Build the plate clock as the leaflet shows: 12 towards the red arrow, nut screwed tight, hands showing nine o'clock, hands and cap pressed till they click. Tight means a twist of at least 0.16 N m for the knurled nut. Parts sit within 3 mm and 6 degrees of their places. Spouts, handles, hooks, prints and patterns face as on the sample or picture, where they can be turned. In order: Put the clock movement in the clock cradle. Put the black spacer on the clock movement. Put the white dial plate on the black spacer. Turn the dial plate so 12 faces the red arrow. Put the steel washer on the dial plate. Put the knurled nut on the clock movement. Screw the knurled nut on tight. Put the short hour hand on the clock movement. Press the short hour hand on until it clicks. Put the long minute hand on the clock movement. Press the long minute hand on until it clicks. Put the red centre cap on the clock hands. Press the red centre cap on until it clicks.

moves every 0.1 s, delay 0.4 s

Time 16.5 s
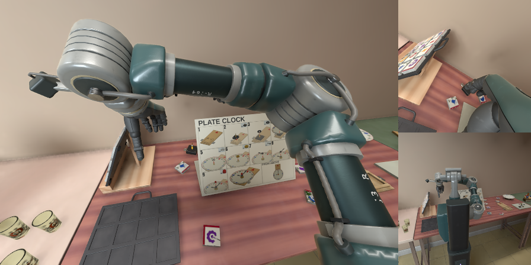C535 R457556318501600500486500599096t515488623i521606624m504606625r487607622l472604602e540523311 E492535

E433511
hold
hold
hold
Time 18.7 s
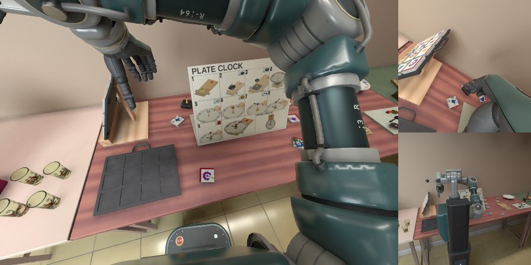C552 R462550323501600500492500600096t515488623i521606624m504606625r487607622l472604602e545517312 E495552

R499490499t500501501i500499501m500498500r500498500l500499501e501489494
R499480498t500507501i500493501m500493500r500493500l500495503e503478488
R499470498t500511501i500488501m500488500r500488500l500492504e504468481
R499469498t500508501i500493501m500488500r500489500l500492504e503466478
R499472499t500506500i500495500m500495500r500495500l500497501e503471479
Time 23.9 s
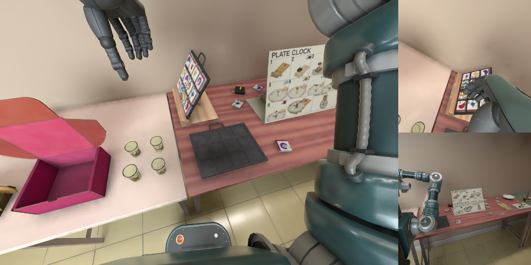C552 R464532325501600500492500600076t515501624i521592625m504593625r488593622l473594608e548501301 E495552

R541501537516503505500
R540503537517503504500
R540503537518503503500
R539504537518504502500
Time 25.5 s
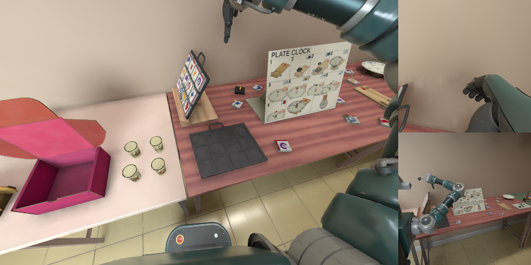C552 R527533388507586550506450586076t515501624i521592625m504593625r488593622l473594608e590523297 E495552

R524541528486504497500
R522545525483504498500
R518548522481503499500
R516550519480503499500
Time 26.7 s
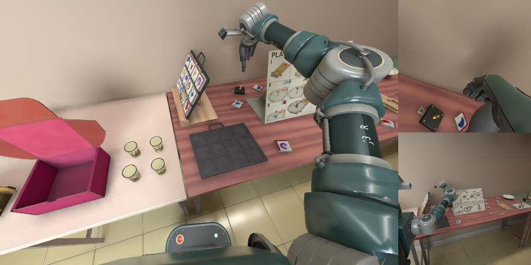C552 R555583416521598500514497599076t515501624i521592625m504593625r488593622l473594608e569541314 E495552

hold
hold
R499499499
hold
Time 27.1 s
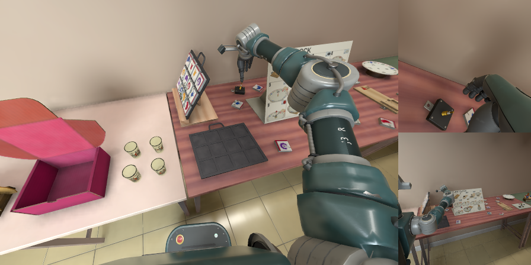C552 R556593418522597496516500599076t515501624i521592625m504593625r488593622l473594608e567545315 E495552

hold
R501510500
R503521502
R505534503
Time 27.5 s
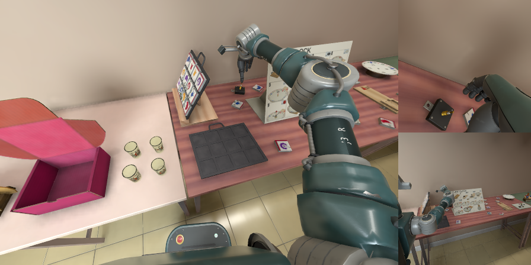C552 R557593418522597497516500599076t515501624i521592625m504593625r488593622l473594608e567545315 E495552

R505537504
R504535502
R501528501
R500522499
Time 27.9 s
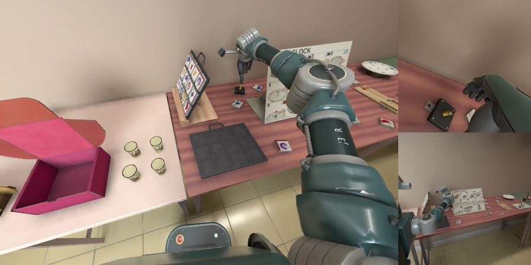C552 R558599419522597496516500599076t515501624i521592625m504593625r488593622l473594608e566549316 E495552

R499518498
R500510498500501500500
hold
hold
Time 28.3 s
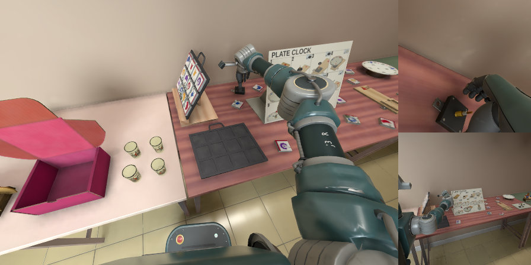C552 R559612420522597496516500599076t515501624i521592625m504593625r488593622l473594608e564556317 E495552

Rt500503500i500496500m500497500r500497500l500498501
Rt500506500i500494500m500495500r500495500l500496502
R499499498i500494500m500495500r500495500
Rt500505500i500494500m500495500r500495500l500496501
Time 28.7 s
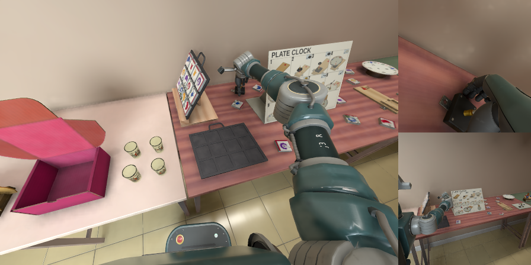C552 R559616420522597496516500599076t515501624i521592625m504593625r488593622l473594608e563557317 E495552

Rt500505500i500494500m500495500r500495500l500495500
Rt500505500i500494500m500495500r500495500l500495500
Rt500505500i500495500m500495500r500495500l500495500
Rt500505500i500495500m500495500r500495500l500495500
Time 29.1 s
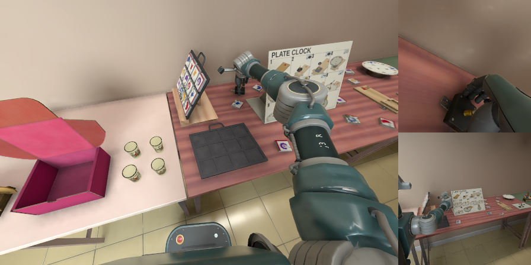C552 R559616420522597496516500599065t515507624i521585625m504587625r488587622l473589609e563557317 E495552

Rt500499500i500500501m500495500r500495500l500495500
Rt500499500m500495500r500495500l500495500
Rt500505500i500498500m500499500r500495500l500496500
Rt501518498i500491498m500498499
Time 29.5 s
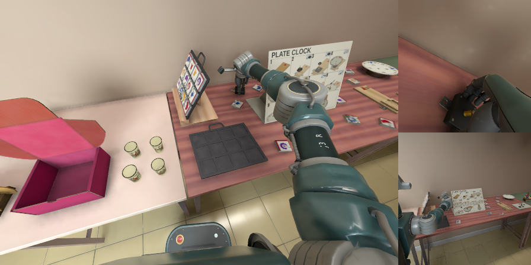C552 R559616420522597496516500599054t515511624i521580625m504581625r488581622l473582609e563557317 E495552

Rt502529495i500486497m500496498
Rt502531494i500485497m500493498r500496499
R499498498i499483497m500491498l500499500
R499492498t501529494l500498500
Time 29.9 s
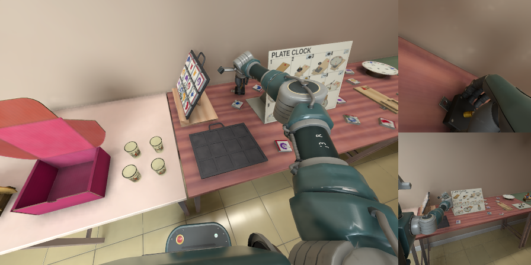C552 R559616420522597496516500599052t515511624i521579626m504579625r488577622l473577609e563557317 E495552

R499486498
R499482498t500530493
R499484498
R500490498
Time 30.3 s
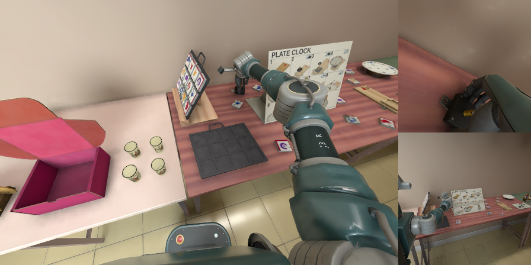C552 R559616420522597496516500599050t516513624i521579625m504579625r487577621l473576609e563557317 E495552

R500495498
hold
hold
hold
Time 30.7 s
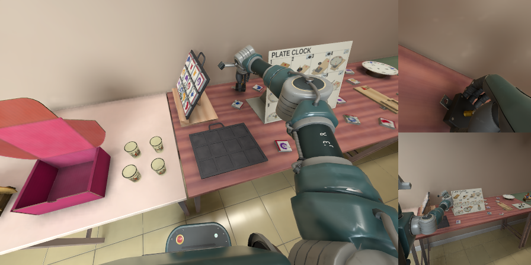C552 R559610420522597496516500599050t516514624i520579625m504579625r487577621l473575609e564554317 E495552

hold
R499498498t499529493
hold
R499498497
hold
R500498498
hold
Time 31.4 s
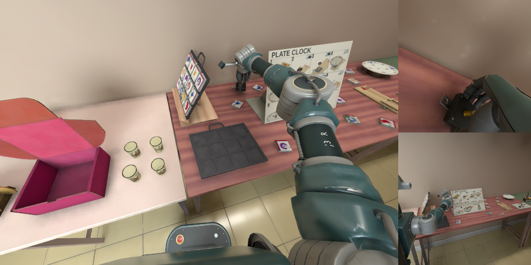C552 R559610420522597496516500599050t516514624i520579625m504579625r487577621l473575609e564554316 E495552

R498496498
R497485497
R497470497
R496454497
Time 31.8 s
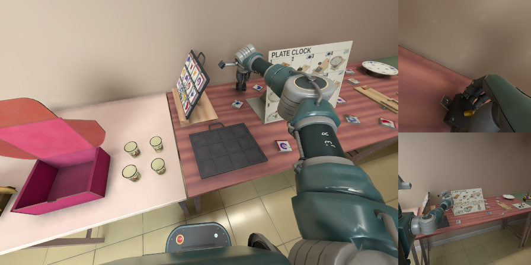C552 R559610420522597496517500599050t515514624i520579625m504579625r487577621l473575609e564554316 E495552

R494444496
R492439492
R492440488
R493442482
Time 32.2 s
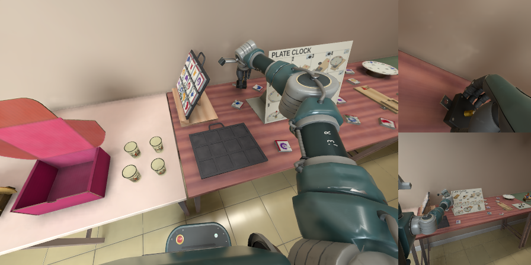C552 R559602420522597496517500599050t515514624i520579625m504579625r487577621l473575609e565549316 E495552

R492443478t499529494
R491445474
R491449474
R493459478
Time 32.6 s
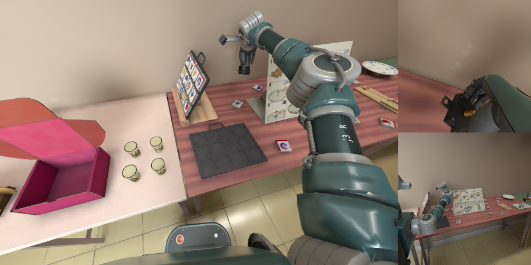C552 R556579417522597496517500599050t515514624i520579625m504579625r487577621l473575609e566537314 E495552

R495470485
R497484492
hold
hold
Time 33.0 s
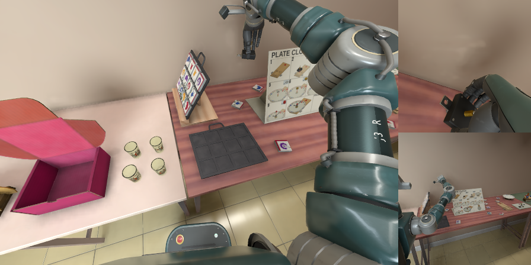C552 R553558408522597497517500599050t514513624i520579625m504579625r487577621l473575609e571527309 E495552

R499499498
hold
hold
R499497499
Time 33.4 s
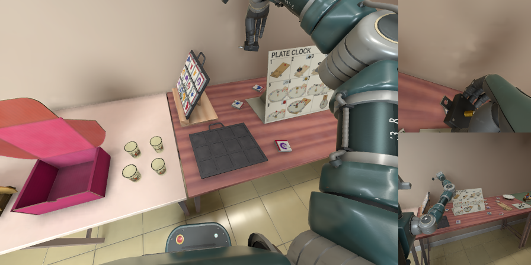C552 R553553405522597496517500599050t514513624i520578625m504579625r487577621l473575609e571525309 E495552

R499490499e498490501
R498481498e498481500
R498473498e498476500
R499472498e496477501
R499473499e496477502
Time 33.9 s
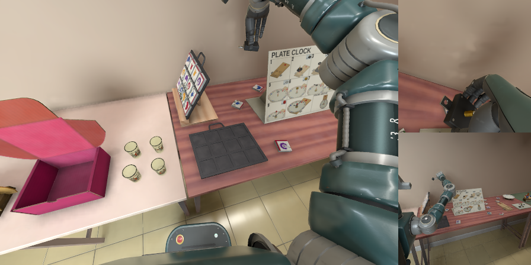C552 R553552405522597496517500599050t514513624i520578625m504579625r487577621l473575609e571524309 E495552

R499476499e498478501
R499481499e501480501
R500489498e501488501
hold
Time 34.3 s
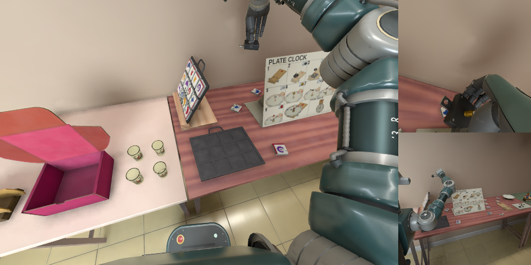C552 R552551405522598496516500599050t514513624i520578625m504579625r487577621l473575609e570523308 E495552

hold
hold
hold
R498498498
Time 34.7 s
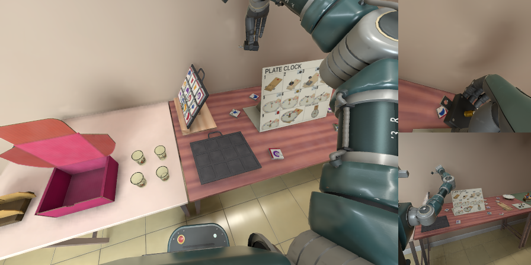C552 R553553405522597496517500599050t514513624i520578625m504579625r487577621l473575609e571525308 E495552

Rt501530494i500484498
B500498500
B500495500
B500492501
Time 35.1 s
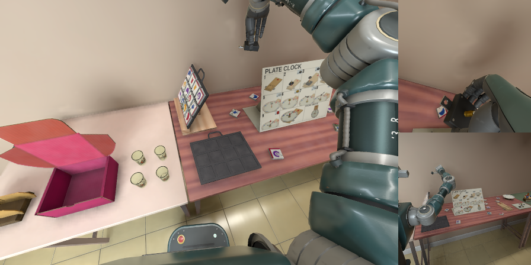C552 R553552405522597496517500599050t514513624i520578625m504579625r487577621l473575609e571525308 E495552

B500490501
B500488501
B500485501
B500483502
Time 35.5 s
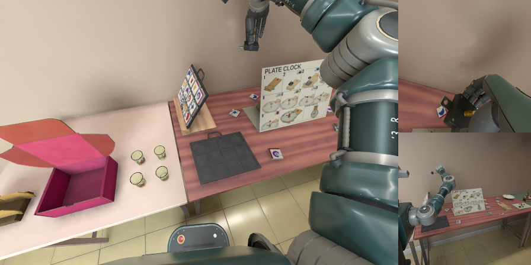C552 R553552405522597496517500599050t514513624i521578626m504579625r487577621l473575609e571525308 E495552

B500480502
B500478502
B500475502
B500472502
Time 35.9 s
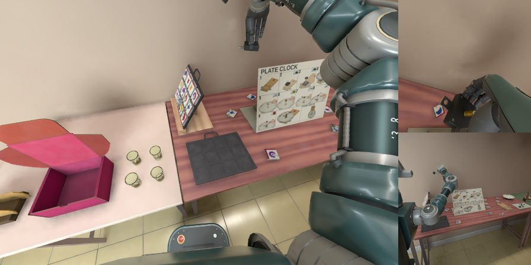C552 R553552405522597496517500599050t514513624i521578626m504579625r487577621l473575609e571525308 E495552

B499470503
B499468503
B500466503
B500463503
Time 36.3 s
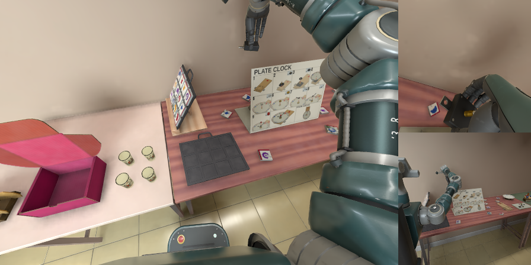C552 R553552405522597496517500599050t514513624i521578626m504579625r487577621l473575609e571525308 E495552

B500461504
Rt502530493 B500459504
B500458504
B500456504
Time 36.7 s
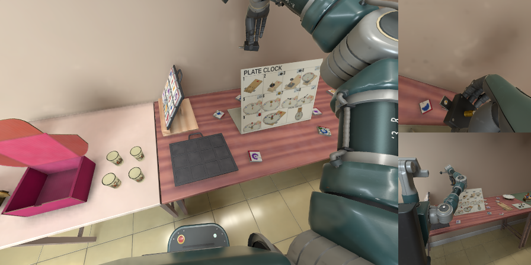C552 R553552405522597496517500599050t514513624i521578626m504579625r487577621l473575609e571525308 E495552

B499454504
B500451504
B500450505
B500448505
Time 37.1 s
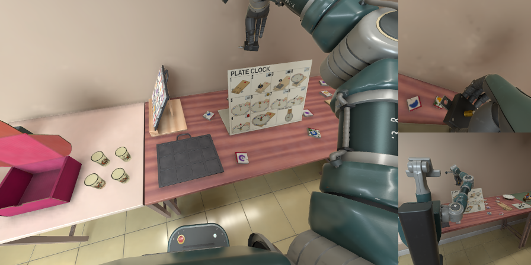C552 R553552405522597496517500599050t515514624i521579626m504579625r487577621l473575609e571525308 E495552

B500447505
B500445505
B500445505
B499443505
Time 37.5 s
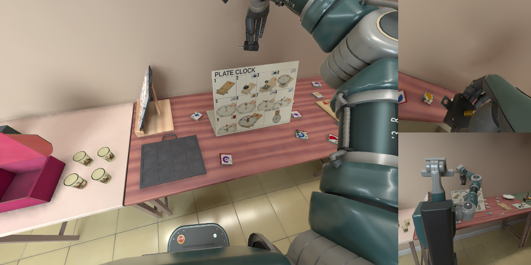C552 R553553405522598496517500599050t515514624i521579626m504579625r487577621l473575609e571525308 E495552

B500442505
B500441505
B500440505
B499439506
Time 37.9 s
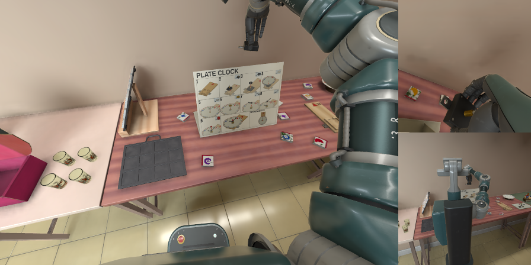C552 R553553405522597496517500599050t515514624i521579626m504579625r487577621l473575609e571525308 E495552

B500439506
B500438506
B500438505
B499437506
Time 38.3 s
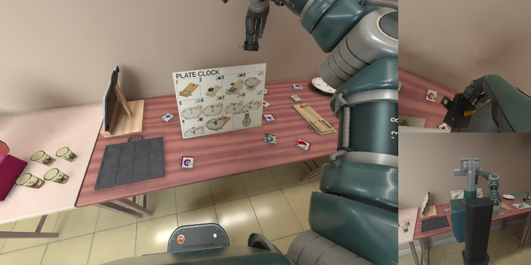C552 R553553405522597496517500599050t515514624i521579626m504579625r487577621l473575609e571525308 E495552

B500437506
B500437506
B500437506
B499437506
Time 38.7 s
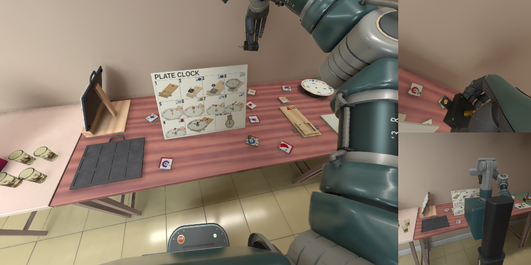C552 R553553405522597496517500599050t515514624i521579626m504579625r487577621l473575609e571525308 E495552

B500437506
B500438505
B500438505
B500439505
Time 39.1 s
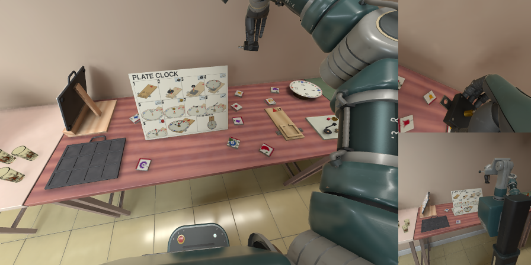C552 R552553405522597496517500599050t515514624i521579626m504579625r487577621l473575609e571525308 E495552

B500439506
B500440506
B500441506
B500442505
